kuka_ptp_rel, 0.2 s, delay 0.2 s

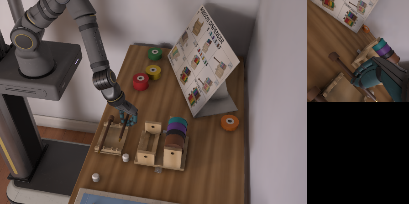R joints -10 40 -40 114 -104 -32 95, 453 -146 57, -24 0 -97, 97 0 -24, 6, tips 13 31 105, 17 49 105, 3 50 105. Torso joints 574. Base. Camera 714 -991 1024, -13 70 -70, 98 18 0

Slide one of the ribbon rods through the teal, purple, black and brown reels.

PTP_REL {A1 -4.98, A2 -2.34, A3 1.22, A4 3.01, A5 22.81, A6 1.85, A7 -17.97}
GRIP(0.0)
